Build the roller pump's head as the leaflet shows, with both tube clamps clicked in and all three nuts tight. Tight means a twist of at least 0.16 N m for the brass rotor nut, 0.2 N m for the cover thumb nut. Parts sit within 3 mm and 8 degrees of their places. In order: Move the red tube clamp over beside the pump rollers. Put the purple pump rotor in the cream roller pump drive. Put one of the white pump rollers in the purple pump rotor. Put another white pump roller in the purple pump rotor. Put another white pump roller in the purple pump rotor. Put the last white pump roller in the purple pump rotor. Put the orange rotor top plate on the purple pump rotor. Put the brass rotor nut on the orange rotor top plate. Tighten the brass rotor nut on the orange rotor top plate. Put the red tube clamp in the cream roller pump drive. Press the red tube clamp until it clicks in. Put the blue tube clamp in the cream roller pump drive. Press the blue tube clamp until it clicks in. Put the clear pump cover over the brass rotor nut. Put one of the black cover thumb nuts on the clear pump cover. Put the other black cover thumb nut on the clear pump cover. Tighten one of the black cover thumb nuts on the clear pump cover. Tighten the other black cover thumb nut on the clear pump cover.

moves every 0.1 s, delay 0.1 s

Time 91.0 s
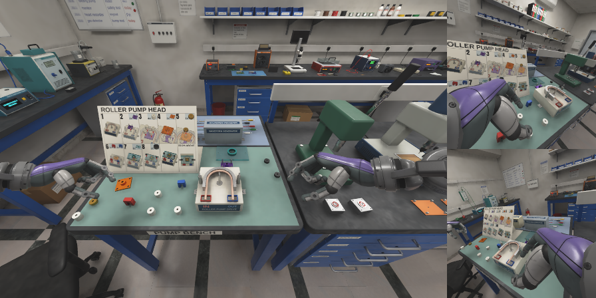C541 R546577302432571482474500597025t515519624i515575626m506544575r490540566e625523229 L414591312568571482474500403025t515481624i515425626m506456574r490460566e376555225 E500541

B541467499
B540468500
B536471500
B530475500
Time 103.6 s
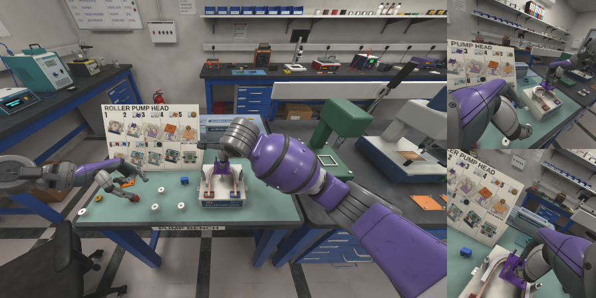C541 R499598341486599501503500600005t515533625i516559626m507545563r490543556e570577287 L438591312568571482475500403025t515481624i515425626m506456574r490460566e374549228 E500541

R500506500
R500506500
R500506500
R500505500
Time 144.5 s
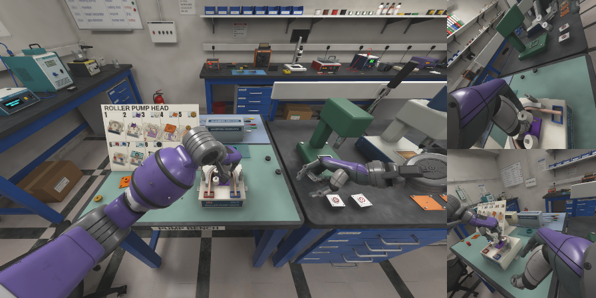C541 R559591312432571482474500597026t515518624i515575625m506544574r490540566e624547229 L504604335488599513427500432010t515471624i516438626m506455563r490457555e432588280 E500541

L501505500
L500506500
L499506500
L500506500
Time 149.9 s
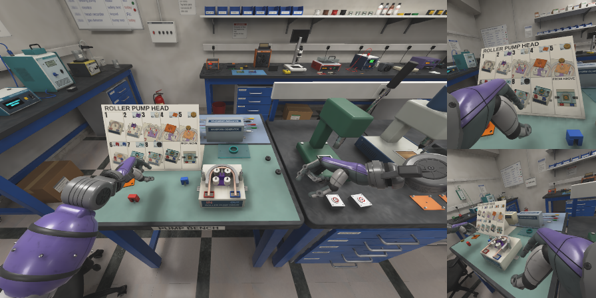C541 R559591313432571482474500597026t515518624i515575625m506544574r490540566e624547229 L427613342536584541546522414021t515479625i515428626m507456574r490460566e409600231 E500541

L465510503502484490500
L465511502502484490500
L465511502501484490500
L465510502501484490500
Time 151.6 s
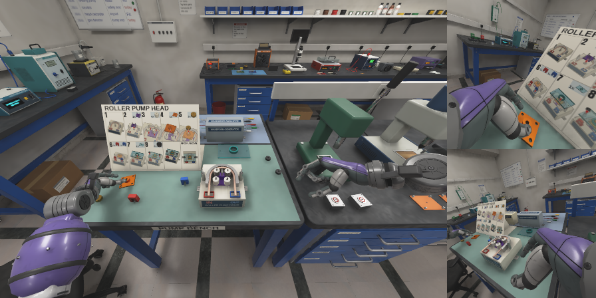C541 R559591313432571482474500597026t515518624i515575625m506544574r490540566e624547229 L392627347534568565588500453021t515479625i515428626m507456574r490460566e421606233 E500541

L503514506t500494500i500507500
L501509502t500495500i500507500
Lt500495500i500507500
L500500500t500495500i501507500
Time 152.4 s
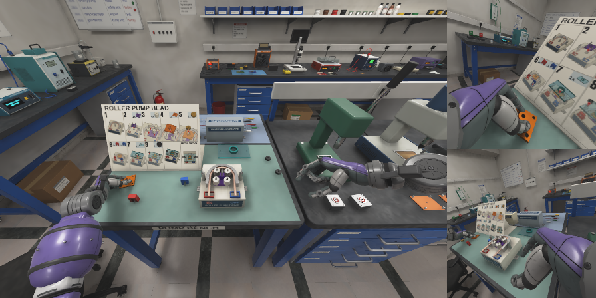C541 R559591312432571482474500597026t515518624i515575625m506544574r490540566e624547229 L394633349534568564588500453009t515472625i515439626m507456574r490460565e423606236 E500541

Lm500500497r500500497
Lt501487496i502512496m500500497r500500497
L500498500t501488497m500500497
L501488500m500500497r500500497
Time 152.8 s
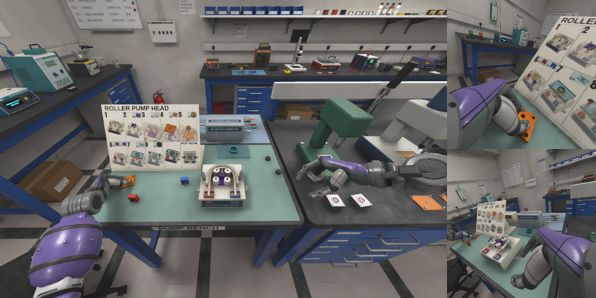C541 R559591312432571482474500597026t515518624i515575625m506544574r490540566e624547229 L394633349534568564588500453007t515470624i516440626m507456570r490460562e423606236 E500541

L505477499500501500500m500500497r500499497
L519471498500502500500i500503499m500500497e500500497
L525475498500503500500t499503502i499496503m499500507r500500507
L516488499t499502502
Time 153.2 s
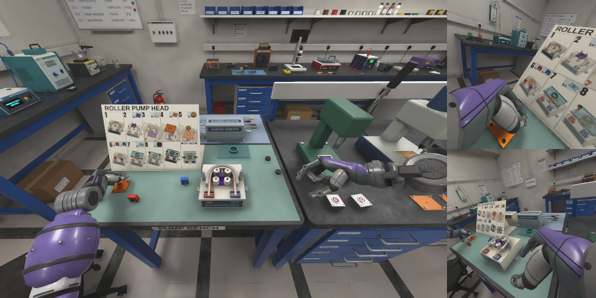C541 R559591313432571482474500597026t515518624i515575625m506544574r490540566e624547229 L399624349535568564588500452000t516461622i517449623m507456566r490459558e424606235 E500541

L505497500t499500502i499498502m500500507
L500500500t499497501i500503500r500500502
Lt500496501
L500500500t500495500
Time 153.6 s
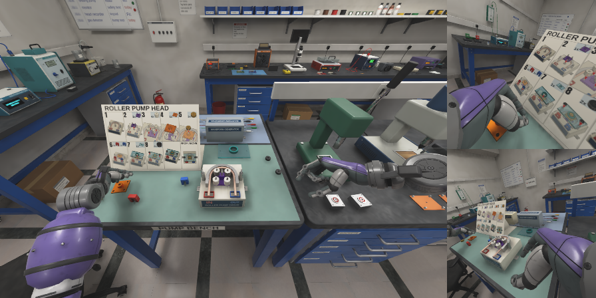C541 R559591313432571482474500597026t515518624i515575625m506544574r490540566e624547229 L401622349536568563587500451000t515462624i516446626m506456574r490460566e424606235 E500541

Lt500497499i500502499
Lt501492497i501507498m500500499r500500499
Lt501495498i501506498m500500497r500500497
hold
Lm500500497r500500497
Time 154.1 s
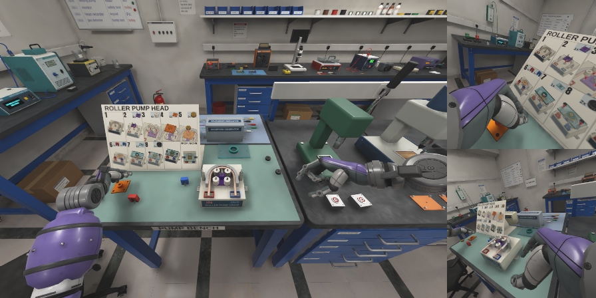C541 R559591313432571482474500597026t515518624i515575625m506544574r490540566e624547229 L401622349536568563587500451000t515459624i517448626m507456573r490460565e424606235 E500541

Lm500500497r500500497
Li501504499m500500497r500499498
Lt501496499
Lr500499499
Lt500497499i500503499
Lt500504499i499496500m500500502r500501501
Lt500514500i499485501m500500504r500501504
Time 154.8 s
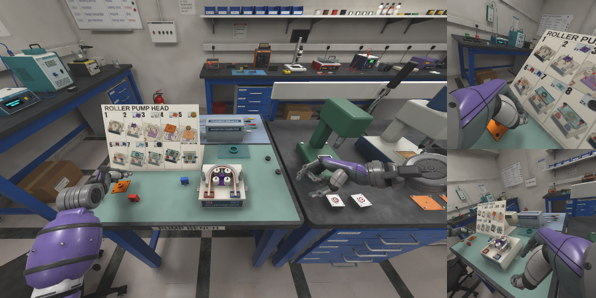C541 R559591313432571482474500597026t515518624i515575625m506544574r490540566e624547229 L401622349536568564587500451000t515460624i517449626m507456568r490458560e424606235 E500541

Lt500518500i499479500m500500506r500501505
Lm500500502
Li499491499m500500502r500500502
hold
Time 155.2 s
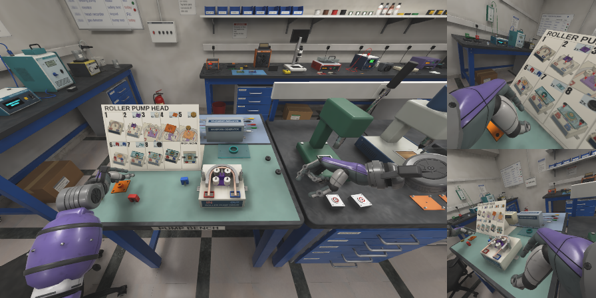C541 R559591313432571482474500597026t515518624i515575625m506544574r490540566e624547229 L401622349536568563587500451020t515477624i516429626m507456573r490460565e424606235 E500541

hold
L499498500
L498490499500501500500
L495485498500504501500
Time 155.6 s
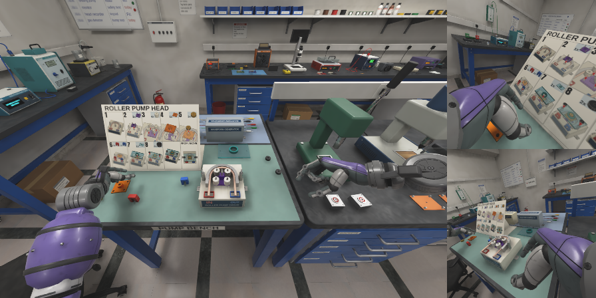C541 R559591313432571482474500597026t515518624i515575625m506544574r490540566e624547229 L401621349536568563587500451022t515479624i515428625m507457574r490460566e424606235 E500541

L491490497499510501500
L488498496498515501500
L486503495498517501500
L485505494499518502500
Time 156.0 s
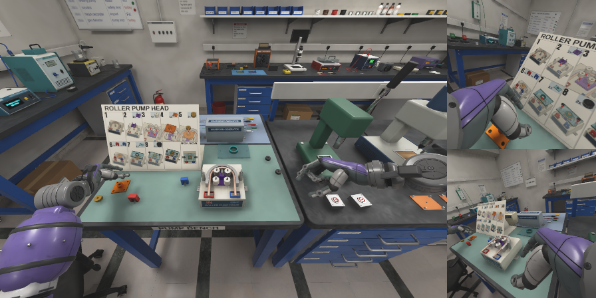C541 R559591313432571482474500597026t515518624i515575625m506544574r490540566e624547229 L398618347545570556578500438022t515479624i515428625m507457574r490460566e414602233 E500541

L485507494499518502500
L485506495498518501500
L485506495498517501500
L485505495499517502500
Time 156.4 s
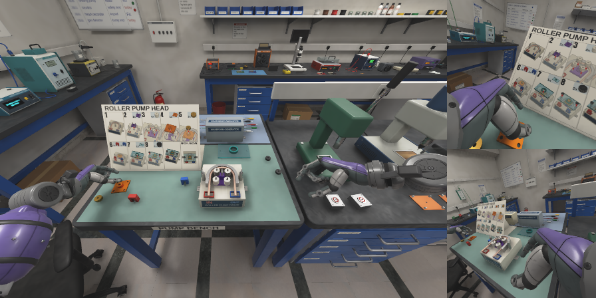C541 R559591313432571482474500597026t515518624i515575625m506544574r490540566e624547229 L392621344555572541560500420022t515479624i515428625m507457574r490460566e400592232 E500541

L486506495499517502500
L489506496499515501500
L492509497499510500500
L497511499499505500500
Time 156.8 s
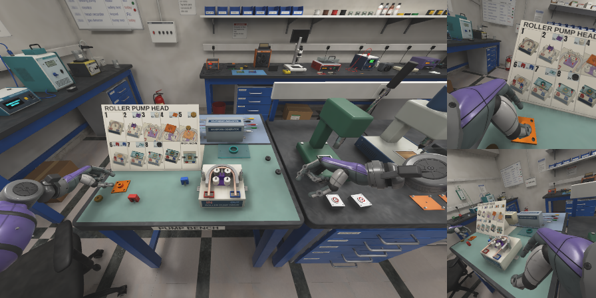C541 R559591313432571482474500597026t515518624i515575625m506544574r490540566e624547229 L386624342562574527540500408022t515479624i515428625m507457574r490460566e394586238 E500541

L499508499
L500503500
hold
hold
L506507503500500501500
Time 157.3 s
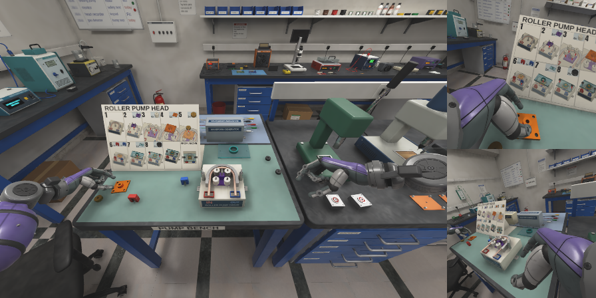C541 R559591313432571482474500597026t515518624i515575625m506544574r490540566e624547229 L386626342562574525538499408022t515479624i515428625m507457574r490460566e395586240 E500541

L510514505t500497500i500502500
L509517504t500494500i500504500
L505514502i500504500
L503509501t500495500i500504500
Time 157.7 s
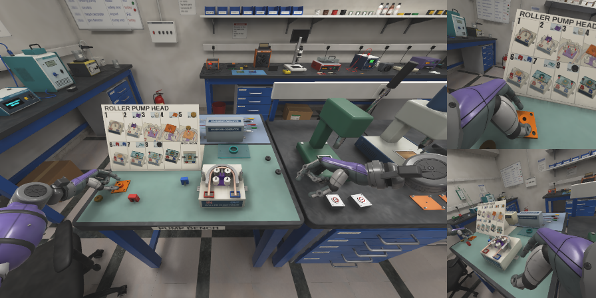C541 R559591313432571482474500597026t515518624i515575625m506544574r490540566e624547229 L389631343562575525538500408019t515476624i515429625m507457574r490460566e397588241 E500541

L501503500501500500500t500496500i500504500
L500500500t500496500i500504500
Lt500496500i500504500
Lt499496500i500505500
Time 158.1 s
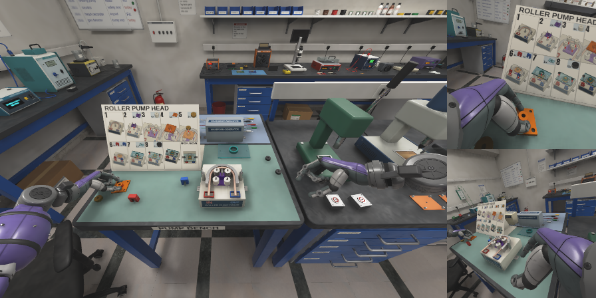C541 R559591313432571482474500597026t515518624i515575625m506544574r490540566e624547229 L389633343562574526538500408011t516471624i515434625m507457574r490460566e398589241 E500541

Lt499496500i500505500
Lt499498499i500502499
Lt500494498i501506498m500500499r500500499
Lt500492497i501507497m500500497r500500497
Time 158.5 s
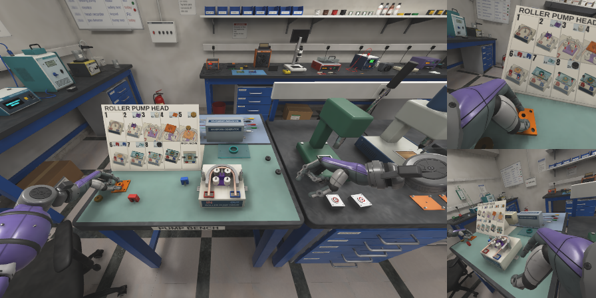C541 R559591313432571482474500597026t515518624i515575625m506544574r490540566e624547229 L389633343562574526538500407008t515469625i515436626m507456574r490460566e398589241 E500541

L500498500t500495499i500504499
L502488500t500496499m500500497r500500497
L506477500i501504499m500500497r500500497
L520471500500501500500t501496499m500500497
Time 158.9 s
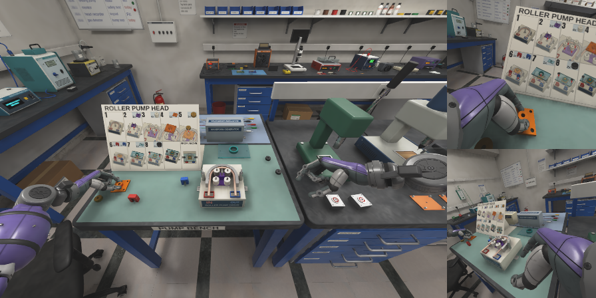C541 R559591313432571482474500597026t515518624i515575625m506544574r490540566e624547229 L390631343562574526538500407007t515469624i515436625m507456571r490460563e397589240 E500541

L535468499500502500500i501505499m500500497r500499498
L544468499500503500500t501494499i500506499m500500497r500499498
L545469499t501493498i500507498m500500497r500499498
L545470500500502499500t501492498i501508498m500500497r500499497
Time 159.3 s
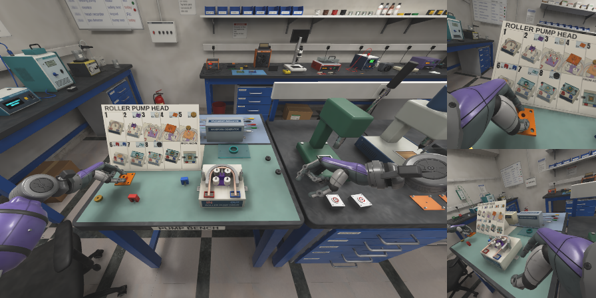C541 R559591313432571482474500597026t515518624i515575625m506544574r490540566e624547229 L402618343562575524536501407007t515469624i515437625m507456568r490459560e395587235 E500541

L546469499500503499500t502491497i502509497
L546470499500503500500t502490497i502510497m500499498r500499498
L547471499500503500500m500499498
L550473500500503499500r500499499
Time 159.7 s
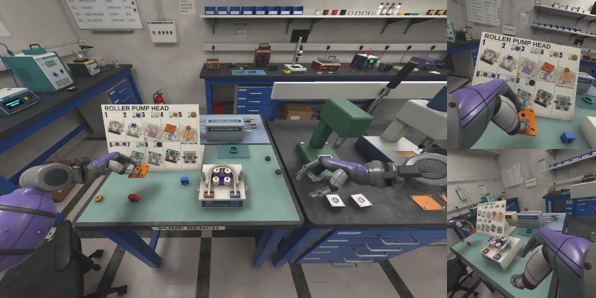C541 R559591313432571482474500597026t515518624i515575625m506544574r490540566e624547229 L424604342563575522533501405007t516468624i516437625m507456564r490457557e395587236 E500541

L550477500500503499500
L552482500
L553485499500502500500
L554490499500503500500
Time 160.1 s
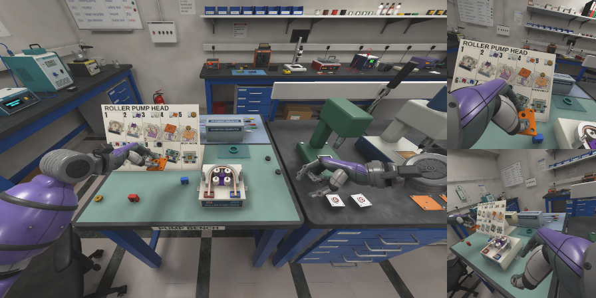C541 R559591313432571482474500597026t515518624i515575625m506544574r490540566e624547229 L442596342564574520530500405007t516468624i516437625m507455563r490457556e399590242 E500541

L554495499500503499500
L555499500500503499500
L554502500500503500500
L554505499500503500500
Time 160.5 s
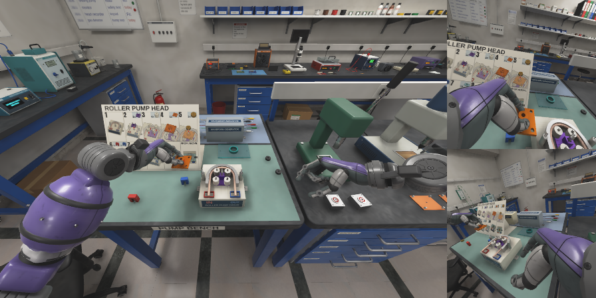C541 R559591313432571482474500597026t515518624i515575625m506544574r490540566e624547229 L468594342565574517526500403007t516468624i516437625m507455563r490457556e412596253 E500541

L554506499
L552506499500502500500
L547506500500502500500t501492498i500508498
L535510499500502500500t501495499i500504499
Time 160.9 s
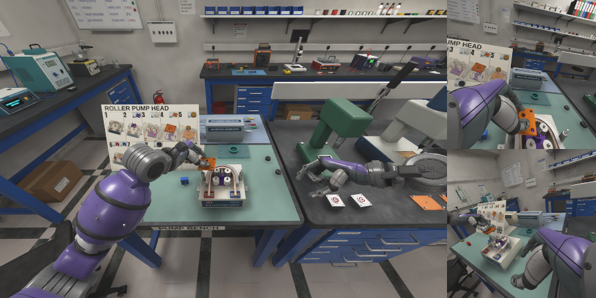C541 R559591313432571482474500597026t515518624i515575625m506544574r490540566e624547229 L487596341565574516523500403007t516468624i516437625m507455563r490457556e423600257 E500541

L519512500t501497499i500503499m500500501r500501501
L507509499m500501502r500501502
Lm500501503
Lt501496499i501505499r500501502
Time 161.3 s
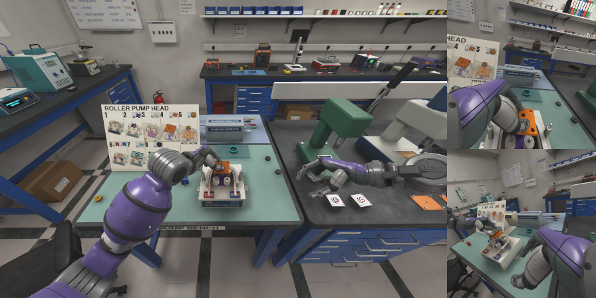C541 R559591313432571482474500597026t515518624i515575625m506544574r490540566e624547229 L497600341565575514521500402008t516469624i515437625m507455564r490457557e430602258 E500541

hold
hold
L500501499501498500500
L501501498502497500500
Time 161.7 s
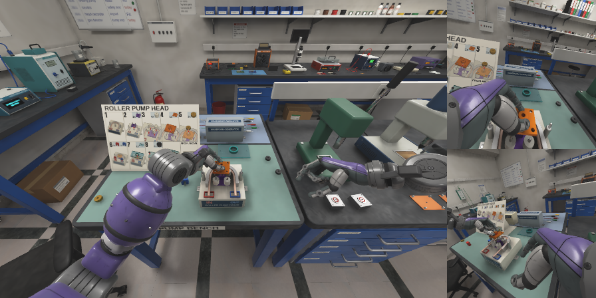C541 R559591313432571482474500597026t515518624i515575625m506544574r490540566e624547229 L497600341565574515522501403007t516469624i516437625m507456566r490458559e430602258 E500541

L501503498502498500500
L500505499
L500506500
L500505500
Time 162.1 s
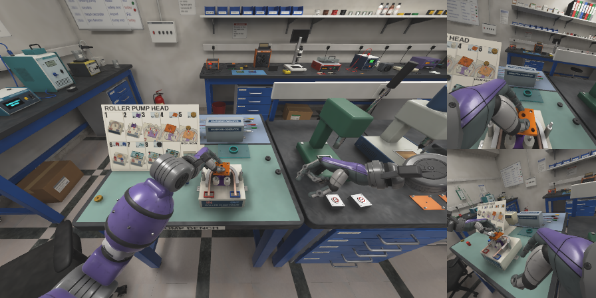C541 R559591313432571482474500597026t515518624i515575625m506544574r490540566e624547229 L497602340565574518524502403007t516469624i516437625m507456566r490458559e430603256 E500541

L500505500
L500506500
L500506500
L500506500
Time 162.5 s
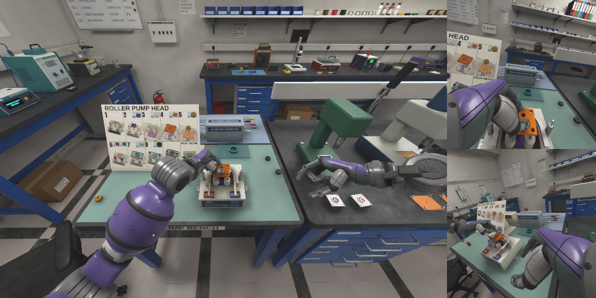C541 R559591313432571482474500597026t515518624i515575625m506544574r490540566e624547229 L497604340565574518524502403007t516469624i516437625m507456566r490458559e430604255 E500541

L500506500
L500506500
L500505500
L500505500
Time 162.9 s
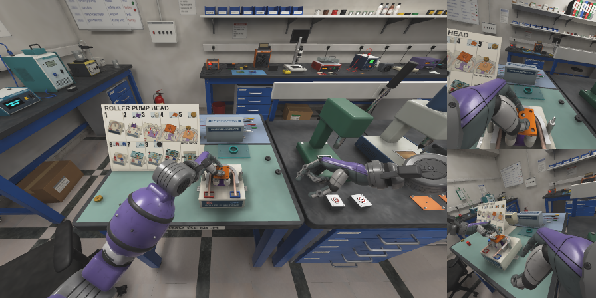C541 R559591313432571482474500597026t515518624i515575625m506544574r490540566e624547229 L497606340565574518524502403007t516469624i516437625m507456566r490458559e430604253 E500541

L500505500
L500506500
L500506500
L500506500
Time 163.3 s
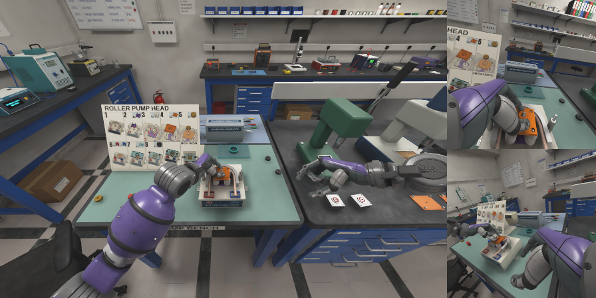C541 R559591313432571482474500597026t515518624i515575625m506544574r490540566e624547229 L497609340565574518524502403007t516469624i516437625m507456566r490458559e430604252 E500541

hold
Lt499496500m499500501
L500500500t499494499i501506498
Lt498494499m500499500
Lm500499499r500499499
hold
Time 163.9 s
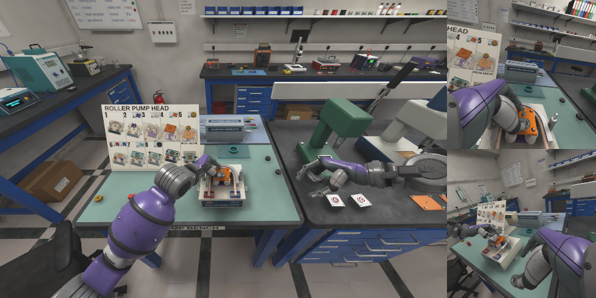C541 R559591313432571482474500597026t515518624i515575625m506544574r490540566e624547229 L497609340565574518524502403007t517468624i516437625m506456566r490458559e430605252 E500541

hold
hold
L500500500500496500500t499496499i500504499
L500500500500494500500t499497499
